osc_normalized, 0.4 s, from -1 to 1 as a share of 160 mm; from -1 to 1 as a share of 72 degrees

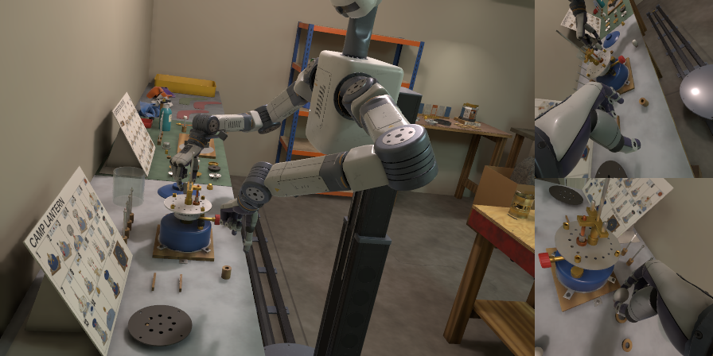R 483 -136 960, -11 13 -98, 75 66 0, 10, tips 15 31 124, 15 67 125, 6 44 67, -10 40 60, -21 40 54. L 345 276 992, 0 0 -100, -25 97 0, 50, tips 15 -2 125, 15 -92 125, 6 -44 74, -10 -40 66, -22 -39 59. Base. Camera 513 1325 1538, -19 -92 -33, -98 14 15

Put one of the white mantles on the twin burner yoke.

[-0.029, 0.434, 0.522, 0.005, -0.005, -0.096, 1.00, 0.000, 0.000, 0.000, 0.000, 0.000, 0.000, 0.000, 0.000, 0.000, 0.000, 0.000, 0.000, 0.000, 0.000, 0.000, 0.000, 0.000, 0.000, 0.000, 0.000, 0.000, -0.05, 0.000, 0.000, 0.000, 0.000, 0.000, 0.000, 0.000, 0.000, 0.000, 0.000, 0.000, 0.000, 0.000, 0.000, 0.000, 0.000, 0.000, 0.000]
